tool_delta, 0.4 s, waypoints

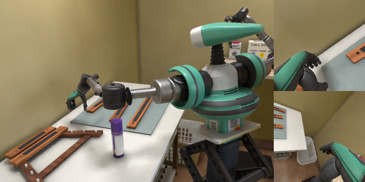R 538 318 1587, 0 100 0, -49 0 87, 96, tips 15 -12 123, 21 106 124, 4 106 125, -13 107 122, -28 104 102. L -347 598 1304, 3 99 10, 91 1 -41, 58, tips 15 -10 124, 21 -83 126, 4 -83 126, -12 -84 121, -27 -86 109. Base. Camera 698, -1 36 93, 100 3 0

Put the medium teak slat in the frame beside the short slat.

R500500500 L652488516500500500499t500499500m500500500r500500500l500500500 B500500500
